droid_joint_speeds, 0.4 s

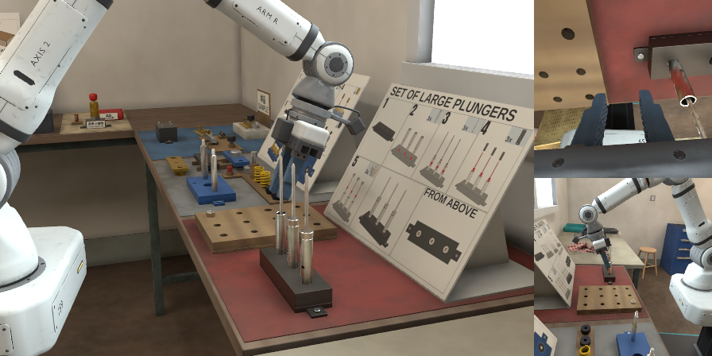R joints -9 30 96 -1 76 -2, 526 66 110, -37 -8 -93, 19 -98 0, 32. Torso joints 363. Camera 403 -899 392, 10 96 -26, 99 -11 -2

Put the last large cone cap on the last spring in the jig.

[-0.37, -0.10, 0.36, 0.15, -0.26, 0.29, 0.71, 0.000]
